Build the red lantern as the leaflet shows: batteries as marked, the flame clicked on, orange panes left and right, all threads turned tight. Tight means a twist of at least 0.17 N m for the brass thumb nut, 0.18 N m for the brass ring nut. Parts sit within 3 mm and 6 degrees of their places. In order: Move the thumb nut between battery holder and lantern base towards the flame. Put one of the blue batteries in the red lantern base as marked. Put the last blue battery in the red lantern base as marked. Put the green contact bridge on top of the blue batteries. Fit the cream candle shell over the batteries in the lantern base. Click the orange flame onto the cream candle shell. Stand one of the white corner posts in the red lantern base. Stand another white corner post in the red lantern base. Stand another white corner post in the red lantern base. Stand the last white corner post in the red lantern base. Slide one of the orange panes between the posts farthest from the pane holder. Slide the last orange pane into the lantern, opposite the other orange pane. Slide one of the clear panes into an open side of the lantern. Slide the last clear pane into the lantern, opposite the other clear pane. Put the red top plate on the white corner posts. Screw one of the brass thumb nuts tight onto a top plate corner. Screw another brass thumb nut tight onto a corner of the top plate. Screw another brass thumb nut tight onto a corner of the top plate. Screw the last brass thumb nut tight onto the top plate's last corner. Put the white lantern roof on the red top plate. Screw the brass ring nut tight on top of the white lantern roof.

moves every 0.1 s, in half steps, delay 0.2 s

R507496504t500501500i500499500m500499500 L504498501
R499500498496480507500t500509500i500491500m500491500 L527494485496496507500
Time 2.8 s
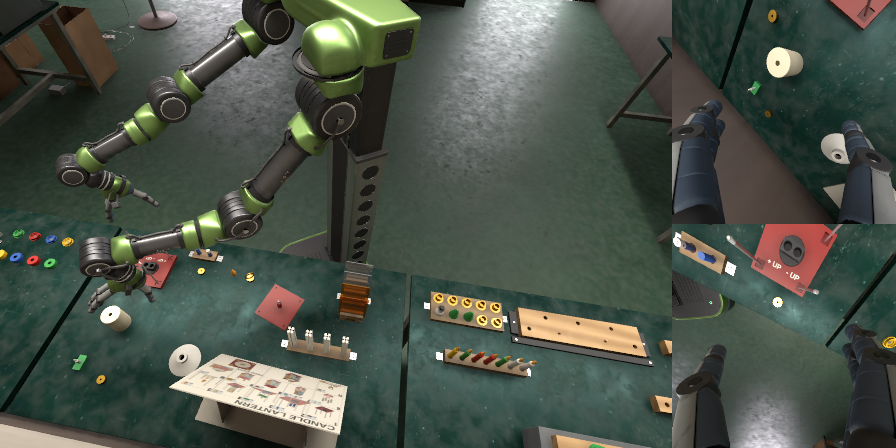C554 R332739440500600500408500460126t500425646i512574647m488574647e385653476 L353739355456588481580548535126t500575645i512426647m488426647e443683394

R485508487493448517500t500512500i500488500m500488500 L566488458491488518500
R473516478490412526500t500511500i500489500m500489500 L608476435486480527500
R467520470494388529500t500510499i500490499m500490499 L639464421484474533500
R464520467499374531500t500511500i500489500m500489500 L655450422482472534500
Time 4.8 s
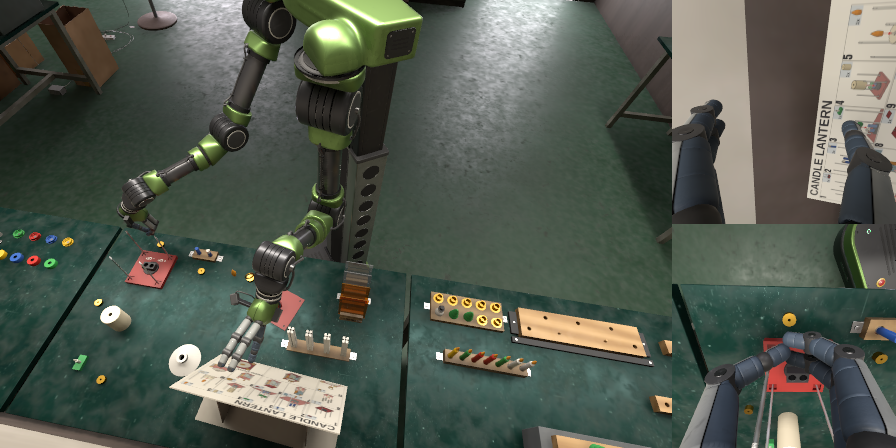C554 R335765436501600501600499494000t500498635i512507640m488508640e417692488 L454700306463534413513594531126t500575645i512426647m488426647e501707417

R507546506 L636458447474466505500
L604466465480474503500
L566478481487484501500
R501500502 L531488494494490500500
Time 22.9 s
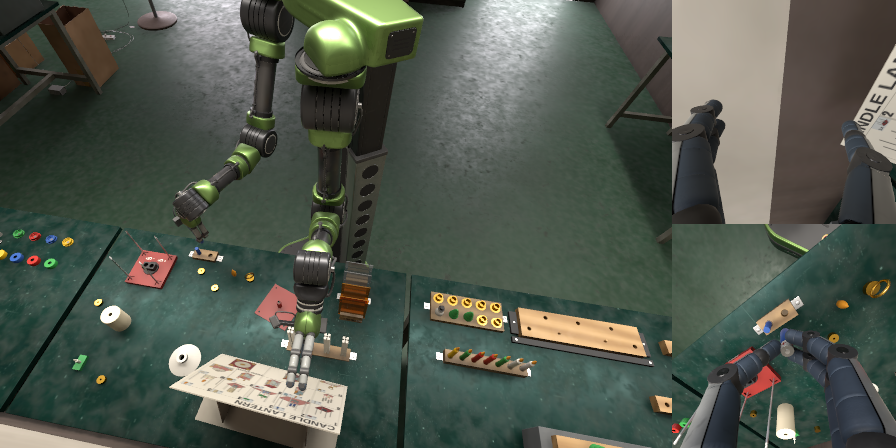C554 R388751422500600500578500437004t500489645i512510647m488510647e440701489 L489689292491514401501599514126t500575645i512426647m488426647e501708419

B539473552
B545469560
B550466567
B554464572
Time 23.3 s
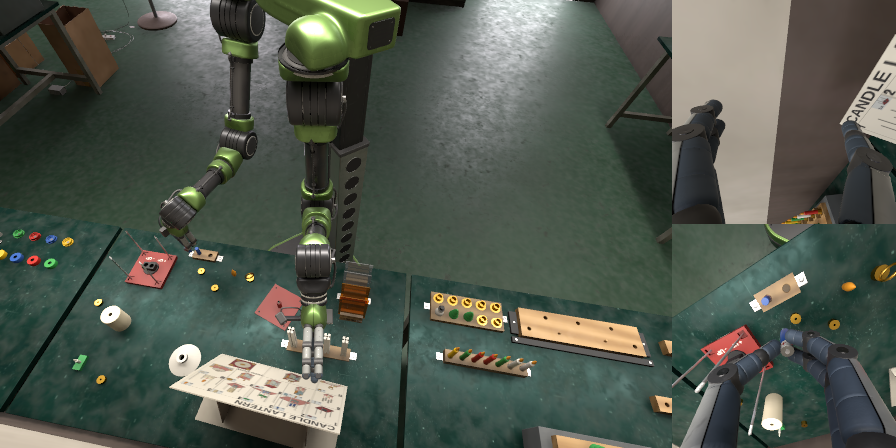C554 R378751412500600500586500448004t500489645i512510647m488510647e423701485 L496689297505514401500599514126t500575645i512426647m488426647e492708423

B556463575
B557462576
B557462575
B555463573
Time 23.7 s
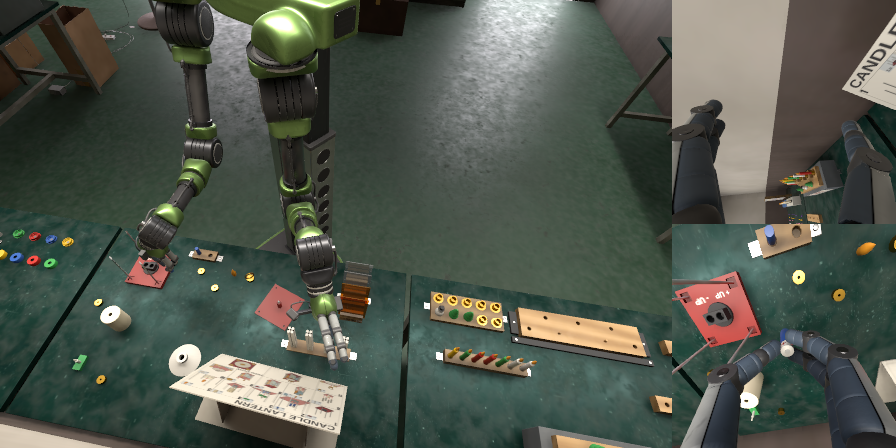C554 R367752391500600500595500468004t500489645i512510647m488510647e396701473 L507689304526514404497599514126t500575645i512426647m488426647e477708426

B552465570
B547468564
B542471557
B535475548
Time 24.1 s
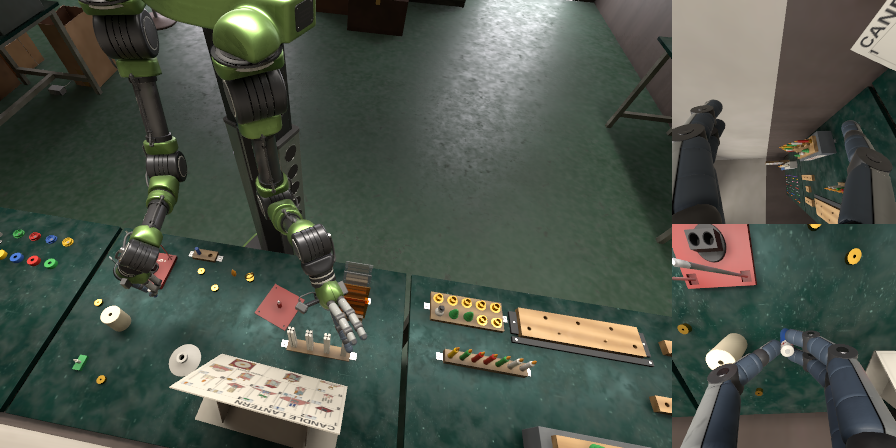C554 R361752369500600500599500489004t500489645i512510647m488510647e372701455 L516689314546514412494599513126t500575645i512426647m488426647e461708427

B528480538
B520485528
B512491517
hold
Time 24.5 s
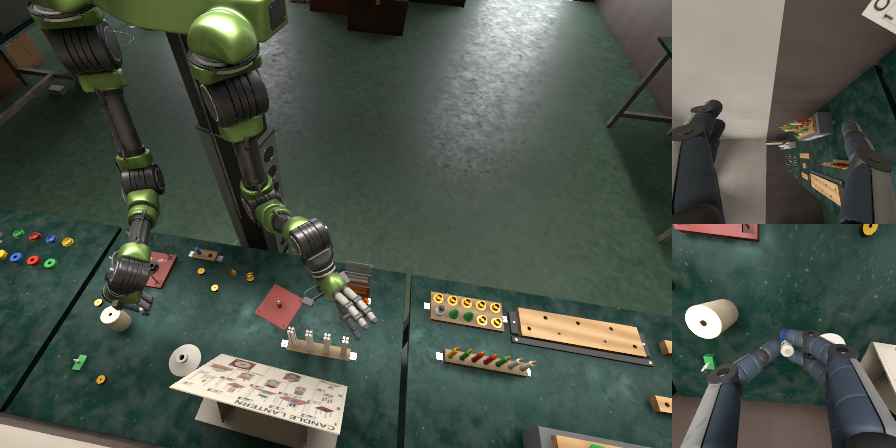C554 R360752354500600500600500503004t500489645i512510647m488510647e358701440 L521689321557514419492599512126t500575645i512426647m488426647e450708426

hold
R479480523500504500500 B500500500
R452464545500508500500
R420456577500512500500
